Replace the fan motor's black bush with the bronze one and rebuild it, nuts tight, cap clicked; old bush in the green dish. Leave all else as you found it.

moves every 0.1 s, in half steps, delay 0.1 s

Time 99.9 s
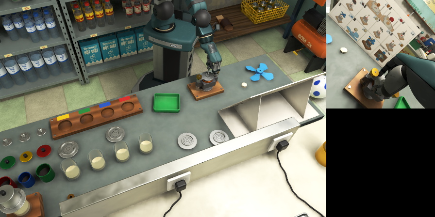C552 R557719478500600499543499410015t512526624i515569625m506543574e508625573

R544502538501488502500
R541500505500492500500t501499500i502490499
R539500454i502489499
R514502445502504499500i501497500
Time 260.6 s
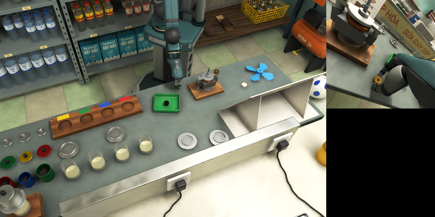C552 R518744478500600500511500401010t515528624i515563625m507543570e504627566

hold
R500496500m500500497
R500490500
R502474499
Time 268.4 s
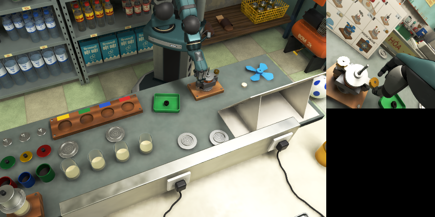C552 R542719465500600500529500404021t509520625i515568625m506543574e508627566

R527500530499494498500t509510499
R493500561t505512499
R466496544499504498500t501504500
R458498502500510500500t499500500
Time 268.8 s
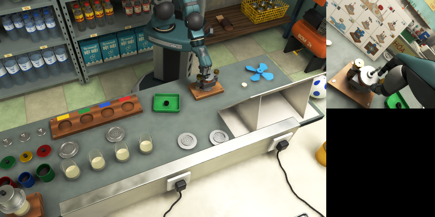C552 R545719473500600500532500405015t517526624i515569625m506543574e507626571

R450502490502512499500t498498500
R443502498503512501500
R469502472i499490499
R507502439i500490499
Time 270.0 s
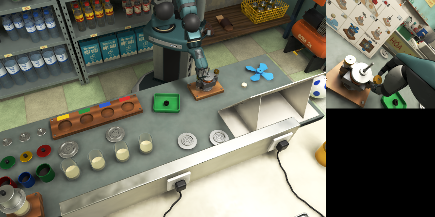C552 R541719468500600500529501404016t516525624i515569625m506543574e507626569

R503498503
R519500514500494500500
R530500525498492501500
R505498517499498498500
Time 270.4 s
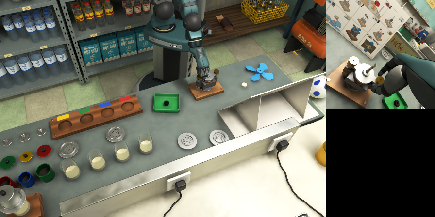C552 R544719470500600500531500405016t515525624i515569625m506543574e507626570

R469498504500508500500
R447500502500512500500
R444502501500512500500i499496499
R471502471i500490499
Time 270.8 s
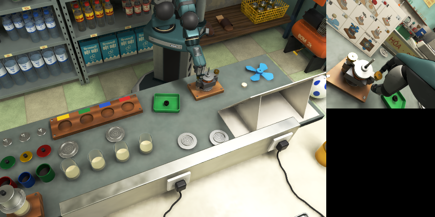C552 R538719471500600500527500404020t515525624i515577626m506543574e506625573

R507500439i500490499
R532502457501496502500i500498500
R540500498500490500500
R550498510498488501500i500502500
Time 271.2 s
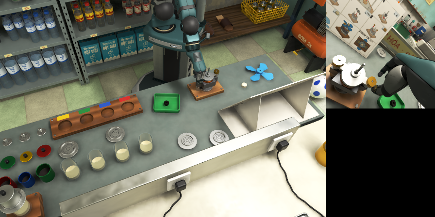C552 R540719464500600501527501404017t510523624i515567625m506543574e507627566

R553500502500490500500t507503500
R527500528499494498500t510509500
R491498562t506512499
R467496546499504498500t501504499
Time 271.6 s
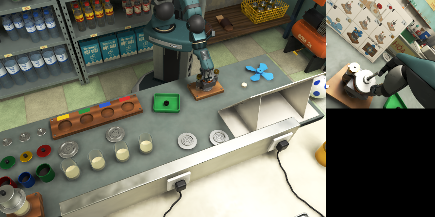C552 R547719469500600500533500406017t516524625i515569625m506543574e508626567

R458500502500510500500t498500500
R450504490503512501500
R443502498503512501500
R469500472i499490499
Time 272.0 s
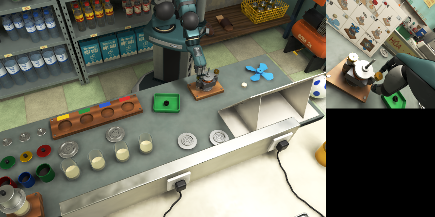C552 R538719471500600500527500404020t516525625i515578626m506543574e506625573

R506500437i500489499
R529504455500496500500i500497500
R540500497500492500500i500501500
R550496510498488501500
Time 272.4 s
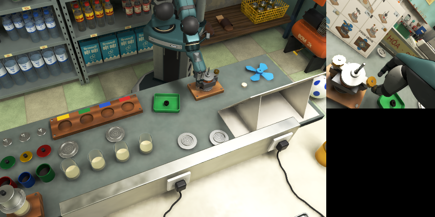C552 R540719464500600501527501404017t511523625i515567625m506543574e507627566

R553500502498490501500t507503500
R527500530499494498500t509510499
R493498561t505512498
R466498544499504498500t501504499
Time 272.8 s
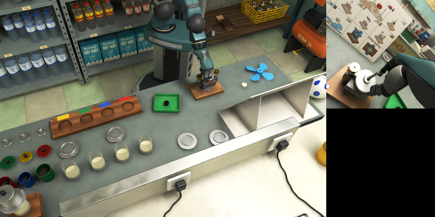C552 R547719467500600500533500405019t516522625i515569625m506543574e508626568

R458500502500510500500t498500500
R450502490503512501500t498498501
R443502498503512501500i499496499
R469502472i499490499
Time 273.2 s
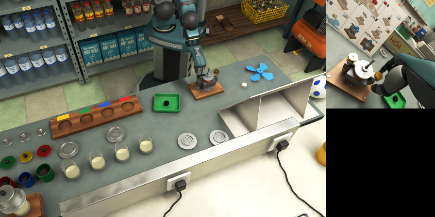C552 R538719471500600500527500404020t515525624i515577626m506543574e506625573

R507500439i501490499
R531502455500496500500i500498500
R540500497498490501500i500501500
R550496510497488499500
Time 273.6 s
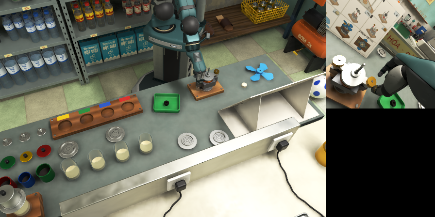C552 R540719464500600501527501404018t510523625i515567625m506543574e507627566

R553500502500490500500t507504499
R527500530500494500500t509510499
R491500562t505512498
R466496544497504499500t501503500
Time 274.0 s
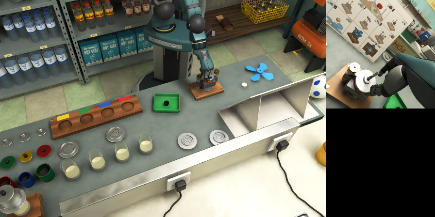C552 R547719469500600500533500406017t516524624i515569625m506543574e508626567

R458500502500510500500t498500500
R450504490502512499500t498498501
R443502498502512499500
R469500472i499490499
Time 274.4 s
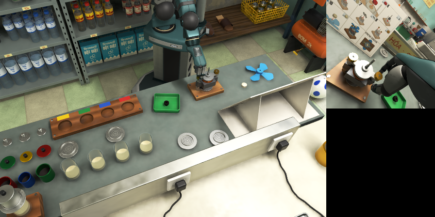C552 R538719471500600499527499404020t516525624i515577626m506543574e506625573

R506500437i500490499
R531502455501496502500i500497500
R535500501500492500500i500501500
R521498526
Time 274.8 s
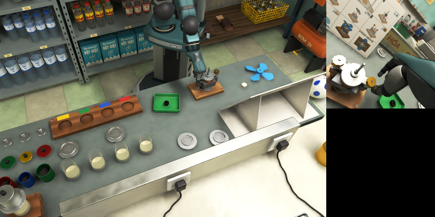C552 R540719464500600501527501404018t511522625i515567625m506543574e507627566

R506500526t505504499i500501500
R498500516t505505499
R499500507500500500500t502502499
R501500502t500499500
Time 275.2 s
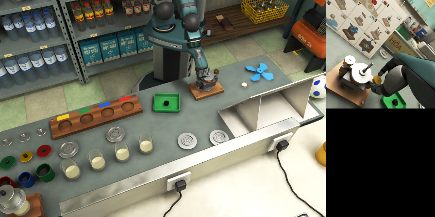C552 R541719468500600500528500404015t516526624i515569625m506543574e507626570

hold
R502500504500498500500
R519500514500494500500
R530500525500492500500
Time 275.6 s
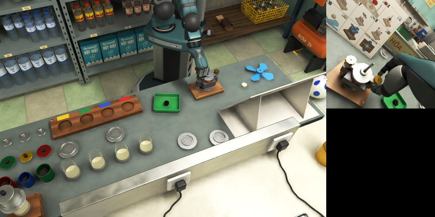C552 R542719469500600500529500404016t515525624i515569625m506543574e507626570

R503498518500498500500
R467500505500506500500
R449500502500512500500
R444500501500512500500
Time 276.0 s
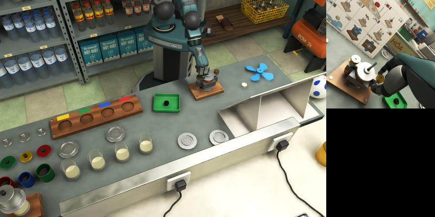C552 R541719471500600500529500404020t515525624i516575626m506543574e506625572

R469500472i500490498
R505500439i501490498
R531504455503496501500i500498500
R534502499500492500500
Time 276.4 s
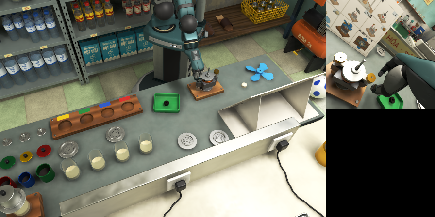C552 R538719464500600500525500403016t515524624i515567625m506543574e507626568

R521496526t502502500
R507498527t505504500
R498500516500500500500t505505500
Rt502502500
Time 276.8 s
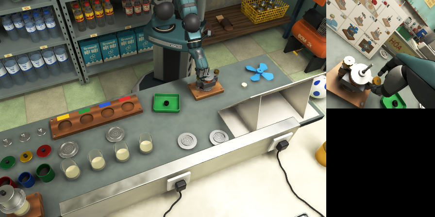C552 R542719468500600500529500404017t515524624i515569625m506543574e507626569

Rt499500500
Rt499499500
R501500502t499504500i500495500
hold
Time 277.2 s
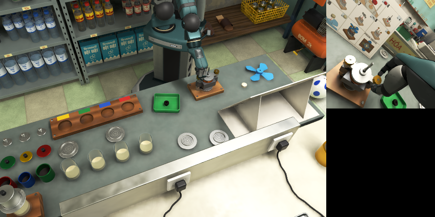C552 R541719468500600500529500404016t515525624i515568625m506543574e507626570

Rt500505500i500494500
Rt500504500i500499500
Rt500501499i500497499
Rt500505499i501493498m500500499
Ri501491498m500500497
Rt501506499
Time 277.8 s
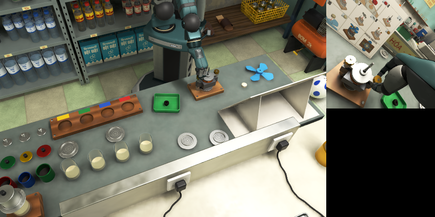C552 R542719468500600500529500404010t515529624i515565626m506543573e507626570

Rm500500497
Rm500500497
Ri501493498m500500497
Rm500500497
hold
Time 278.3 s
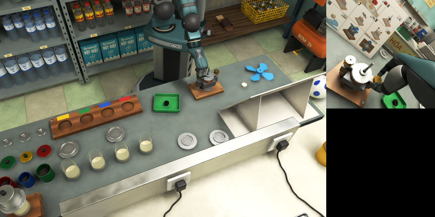C552 R542719468500600500529500404009t515530624i515564626m506543568e507626570

Rm500500497
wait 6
Rt500503499i500497499m500500501
Rt500496500i500504500m500500502
Rt499495500i502504500m500500503
Rt493497500i507502500m500500503
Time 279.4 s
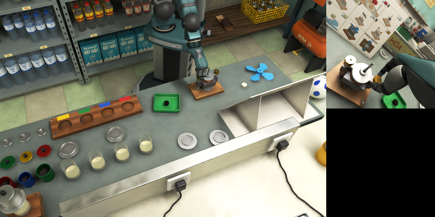C552 R542719468500600500529500404011t515529624i515566626m507543566e507626570

Rt488502500i512498500m500500503
Rt485506500i513494500
Rt490508500i509493500m500500502
Rt497508500i502493500
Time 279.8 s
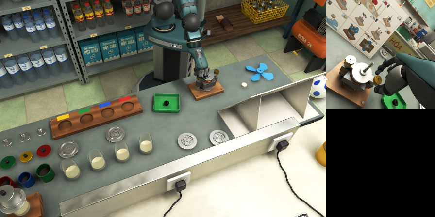C552 R542719468500600500529500404011t503528625i527565626m506543569e507626570

Rt505509500i497492499
Rt508509499i495491498m500500501
Rt508505500i496494499
Ri496495498
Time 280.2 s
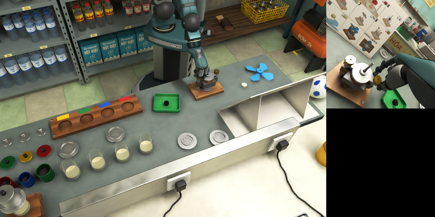C552 R541719468500600500529500404000t502536625i529558626m506543571e507626570

Rt507503499i495496498
Rt508503499i494496498m500500501
Rt511503499i494496498
Rt512504499i494496498
Rt512505499i493495498
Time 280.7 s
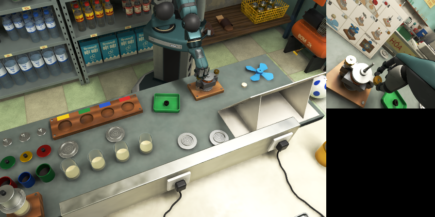C552 R542719468500600500529500404004t504533624i524561626m506543572e507626570

Rt512506498
Rt511507498
Rt508506498i499494498
Rt507501499i499499499
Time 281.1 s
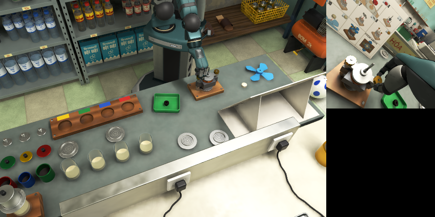C552 R542719468500600500529500404008t510530624i517564626m506543572e507626570

Rt506496500i498504500
Rt504496500i498505500
hold
Rt500498500
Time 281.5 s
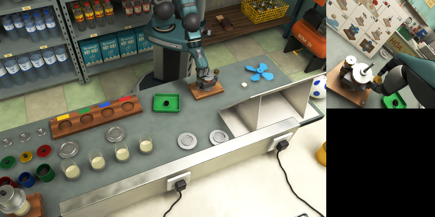C552 R542719468500600500529500404013t516527624i515567626m507543572e507626570

Rt499499500i501501500
Rt499500500i500500499
Ri500500499
Rt499499500m500500502
hold
R500496500
R500484500501500502500
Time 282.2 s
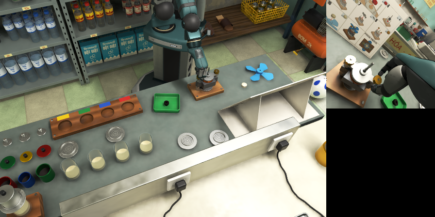C552 R541719468500600500529500404017t515525624i515569625m507543574e507626570

R500474500503498501500
R500470500500500500500
R500474500
hold
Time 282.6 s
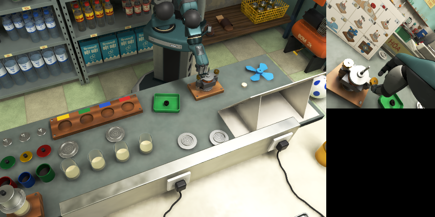C552 R542714468500600500529500404017t515524624i515569625m507543574e506625572

hold
R500500500
Rt500498500i500503501m500500501
Rt500490502i500512503m499501514
Rt500477502i503522502m498514535
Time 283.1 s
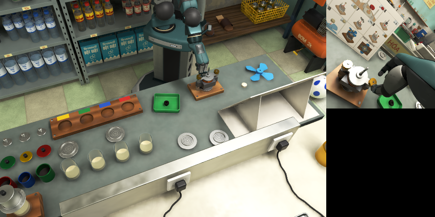C552 R542713468500600500529500404018t515524624i515570625m507543574e506625572

Rt500470499i506528499m498542546
Rt500474497i506523497m498559535
Ri506514497m502543515
Rm502526501
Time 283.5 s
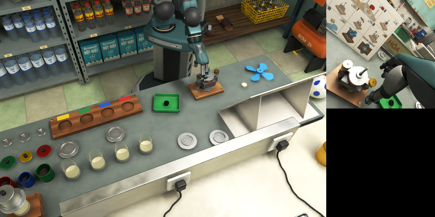C552 R542713468500600500529500404081t515495625i520600626m504581624e506625572

Rm502510499
hold
hold
R500496500
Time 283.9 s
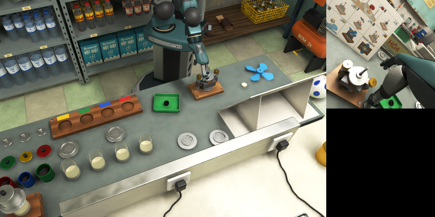C552 R542713468500600500529500404096t515488623i523606624m506606625e506625572

R500488500t500501500i500499500m500499500
R518482508500496500500t500511501i500488501m500488500
R547478520500488500500t500516501i500487501
R572486529500482500500t500514501i500487500m500488500
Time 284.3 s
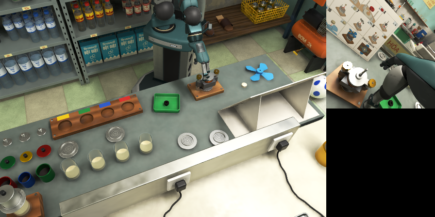C552 R543711469500600500530500405096t515492624i523601625m506603625e506625573

R589498532499480498500t500512500i500488500m500488500
R597510536499478498500t500512500i500488500m500488500
R600514539500476500500t500512500i500488500m500488500
R599516541500476500500t500504500i500495500m500490500
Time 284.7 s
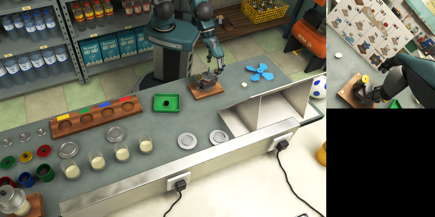C552 R560710475500600500544500410061t515509624i523584625m506586625e508625574

R598518539500478500500t500503500i500495500m500495500
R600520539501478497500t500502500m500497500
R601522541501480497500t500499500i501500500m500499500
R599524541499480498500t501510499i500495500m500493499
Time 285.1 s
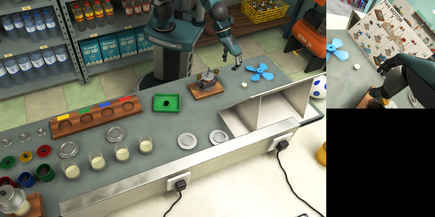C552 R577713482499600500557500418047t515515625i523577625m506577625e513626570

R597526540500480500500t500501500i500499500m500499500
R598528539500480500500t501511498i499494499m500495499
R598528539499482498500t500498500i500502500m500503500
R597532540499482498500
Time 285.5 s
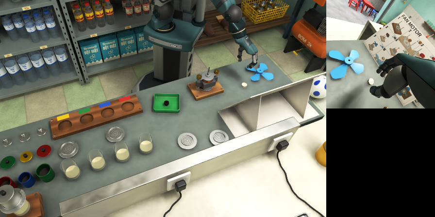C552 R600719490499600500570500428038t516521624i523573625m506573625e522629566

R592536540499484498500t499495501
R581540534500486500500
R565540527500490500500
R541532520499494498500
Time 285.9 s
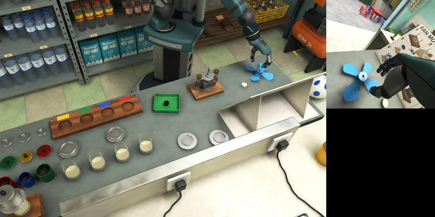C552 R619726497499600500578500438042t515518624i524575625m506576625e532634562

R517518510
hold
R501502502500500500500
hold
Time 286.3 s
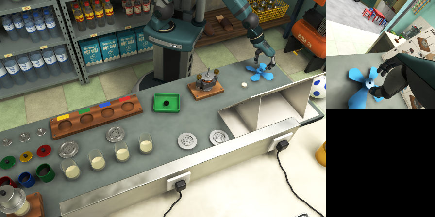C552 R624731500500600500580500440043t515518625i524575625m506576625e536636561

hold
R500502500
R500522500
R501542502
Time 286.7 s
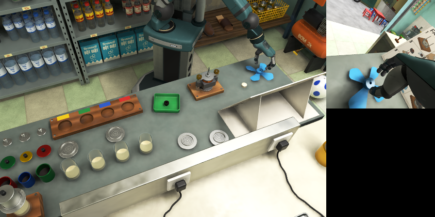C552 R624731500500600500580500440043t515518625i524576625m506576625e537636561

R503544501
R503534503
R501518502
hold
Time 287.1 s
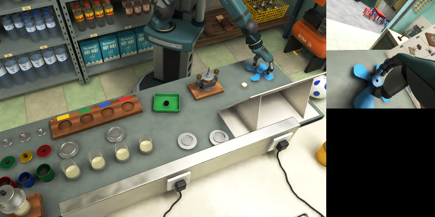C552 R625740500500600500580500440043t515518625i524576625m506576625e540638559

hold
R500500500t500506500i500495500m500496500
hold
R500502500t500506500i500495500m500496500
Rt500505500i500495500m500496500
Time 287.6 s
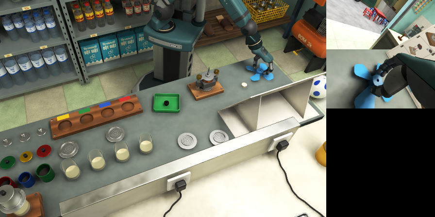C552 R624740500500600500580500440035t515522625i524572625m506573625e540639558

Rt500505500i500495500m500496500
Rt500499500i500497500m500496500
Rt500502499m501500500
Rt501507498i500497499m500499499
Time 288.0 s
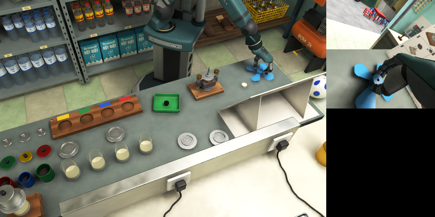C552 R624740500500600500580500440029t515525625i524568626m506569625e540639558

Rt501511498i500496499m500498499
Rt501509498
Ri499496499m500497499
hold
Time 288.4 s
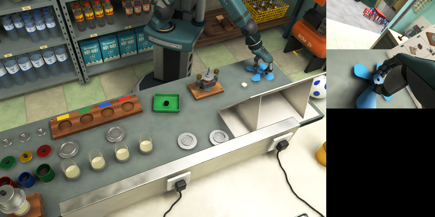C552 R624740500500600500580500440028t515526624i524568626m506570625e540639558

hold
R500492500
R497480499
R485462495500502500500
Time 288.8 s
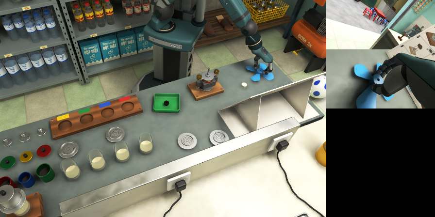C552 R624740500500600500580500440028t515526624i524568626m506570625e540639558

R467448488500506500500
R447440481500510500500
R431438474500512500500
R422438469500514500500
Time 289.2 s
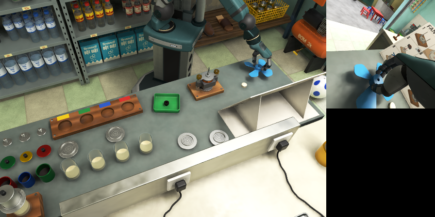C552 R618730498500600500578500437028t515526624i524568626m506570625e533634561

R420442468501514502500
R419444466501516502500
R416446465501516502500
R415448466500518500500
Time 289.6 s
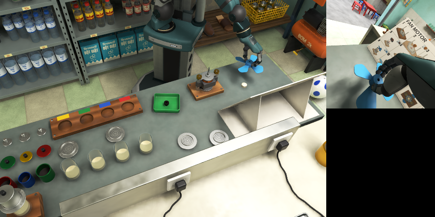C552 R602717492500600500570500429028t515526624i524568626m506570625e522629567

R412452465500518500500
R409454464501518502500
R409454464501518502500
R409458462501520502500
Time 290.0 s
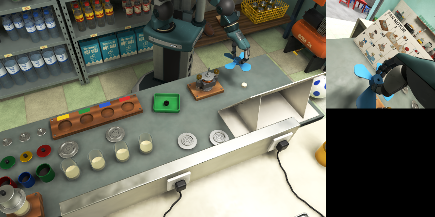C552 R584707485501600500560500420028t515526624i524568626m506570625e513626572

R406462461500522500500
R403468460500522500500
R404478462499520503500
R420498468501518502500
